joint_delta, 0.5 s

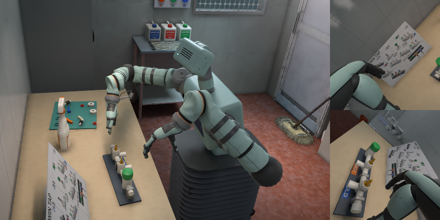R joints 84 57 -49 114 108 -80 29, 503 -52 152, 1 1 -100, 38 92 1, 45, tips 13 -2 104, 13 75 100, 5 37 62. L joints -10 101 71 119 137 -113 76, 406 365 329, -1 0 -100, -100 0 1, 81, tips 13 10 103, 18 -89 104, 3 -90 105. Torso joints 126. Base. Camera 676 1163 973, -28 -82 -50, -96 27 8

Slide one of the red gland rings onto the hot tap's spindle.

R384645583465620516285477t500517487i501488491m500500500 L500500499500499500499500 B500500500
